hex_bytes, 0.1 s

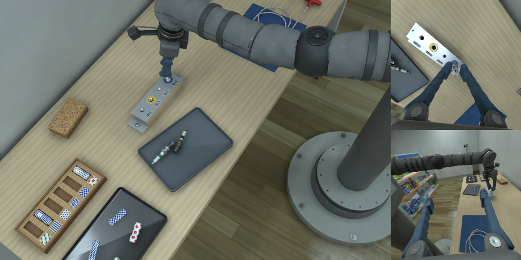R 258 680 925, -37 16 -91, -92 4 38, 124. L -129 899 707, -19 98 8, 4 -7 100, 22. Camera 990, -5 87 49, 100 5 0

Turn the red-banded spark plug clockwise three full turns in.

8008008008008008000007F88088007F080156ED2D
